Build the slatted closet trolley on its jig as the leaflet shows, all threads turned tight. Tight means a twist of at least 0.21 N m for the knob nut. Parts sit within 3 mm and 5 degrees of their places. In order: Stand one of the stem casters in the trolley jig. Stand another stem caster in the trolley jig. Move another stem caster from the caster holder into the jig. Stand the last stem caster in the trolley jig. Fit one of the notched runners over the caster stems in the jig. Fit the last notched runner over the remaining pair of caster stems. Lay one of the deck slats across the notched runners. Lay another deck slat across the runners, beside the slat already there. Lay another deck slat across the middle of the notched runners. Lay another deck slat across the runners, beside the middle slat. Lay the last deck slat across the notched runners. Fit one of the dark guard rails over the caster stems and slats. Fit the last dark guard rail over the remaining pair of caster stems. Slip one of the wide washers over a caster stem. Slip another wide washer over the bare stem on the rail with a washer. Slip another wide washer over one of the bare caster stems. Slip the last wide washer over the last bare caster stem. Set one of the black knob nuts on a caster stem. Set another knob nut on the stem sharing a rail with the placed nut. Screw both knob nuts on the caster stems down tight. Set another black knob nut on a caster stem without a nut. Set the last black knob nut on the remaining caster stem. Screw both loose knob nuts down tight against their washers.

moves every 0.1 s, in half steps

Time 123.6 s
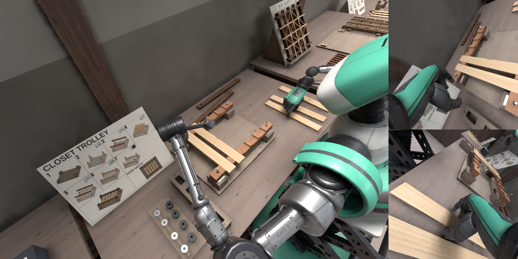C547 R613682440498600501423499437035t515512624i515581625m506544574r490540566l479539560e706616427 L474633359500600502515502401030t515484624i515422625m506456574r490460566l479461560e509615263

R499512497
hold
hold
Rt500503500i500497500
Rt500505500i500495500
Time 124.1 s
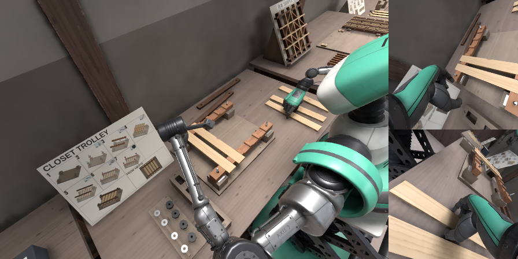C547 R613684440498600501423499436035t515512624i515581625m506544574r490540566l479539560e706616428 L474633359500600502515502401030t515484624i515422625m506456574r490460566l479461560e509615263

hold
Rt500504500i500495500
Rt500504500i500495500
Ri500495500
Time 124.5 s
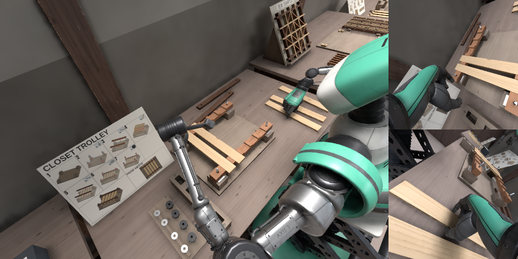C547 R613684440498600501423499437027t515517624i515576625m506544574r490540566l479539560e706616427 L474633359500600502515502401030t515484624i515422625m506456574r490460566l479461560e509615263

Rt500503500i500495500
Rt500499500i500495500
Rt500507500i501493499r500500499l500500499
Rt501516497i502485496m500500497r500500497l500500497
Rt502524495i503479494
Rm500500497r500500497
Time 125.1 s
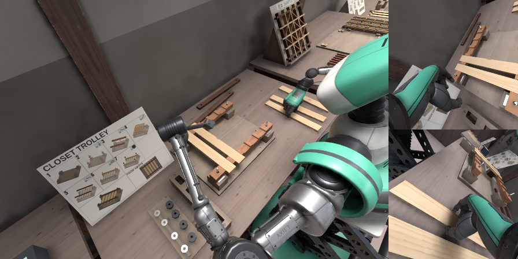C547 R613684440498600501423499437023t515520624i516572625m506544572r490540564l479540558e706616427 L474633359500600502515502401030t515484624i515422625m506456574r490460566l479461560e509615263

R500500500t501524494i502478494m500500497r500500497l501500498
Rm500500497l501500498
Rm500500497r500500497l501501498
Rt502523494m500500497r500500497l500500498
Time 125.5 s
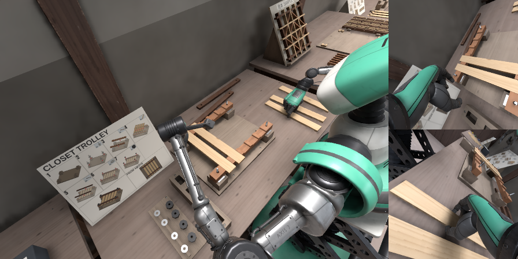C547 R613684440498600501423499437022t515521624i514572625m506544568r490540560l479540555e706616428 L474633359500600502515502401030t515484624i515422625m506456574r490460566l479461560e509615263

hold
R500496500m500500497r500501497l500500498
R496478500
R489458495
